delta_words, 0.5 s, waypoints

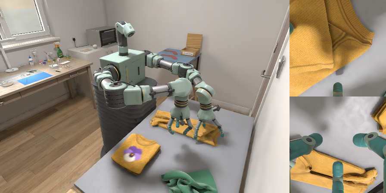R 155 574 657, 0 100 0, -82 0 57, 50, tips 0 -33 146, 28 17 146, -29 17 146. L 335 660 735, 15 98 -15, 81 -21 -55, 141, tips 0 80 146, 65 -37 148, -70 -40 146. Base. Camera 1483, -1 50 87, 100 2 0

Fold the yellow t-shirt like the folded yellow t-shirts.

R right 0 tipaway 0 close 1t500500500i500500500m500500500 L right 13 up 32 away 15 tipleft 1 close 20t500488500i492504499m512506500 B500500500
